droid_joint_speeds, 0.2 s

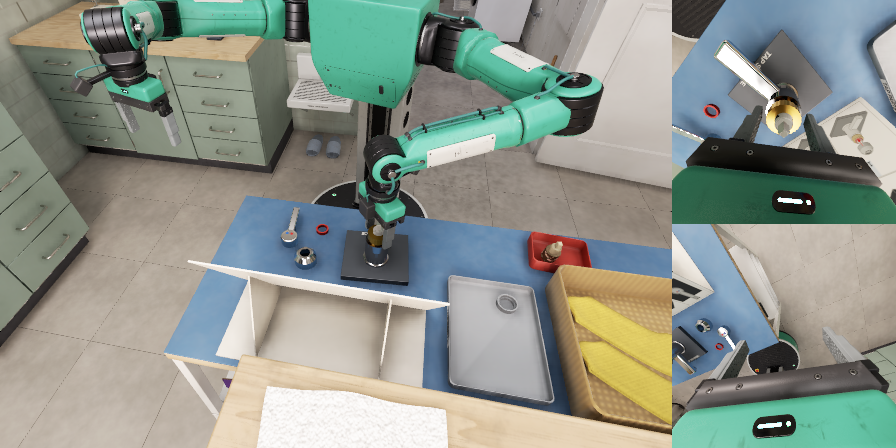R joints 102 33 -85 72 -84 105 -140, 699 -240 301, 0 0 -100, 0 -100 0, 110. L joints 98 47 -105 101 94 -81 -162, 594 252 108, 0 1 -100, 58 81 1, 62. Torso joints 561. Camera 1162 432 759, -61 -31 -72, -44 90 -1

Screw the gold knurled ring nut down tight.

[0.00, 0.00, 0.00, 0.00, 0.00, 0.00, 0.00, 0.00, 0.00, -0.01, 0.00, -0.01, 0.01, 0.00, 0.10, 0.44, 0.000]
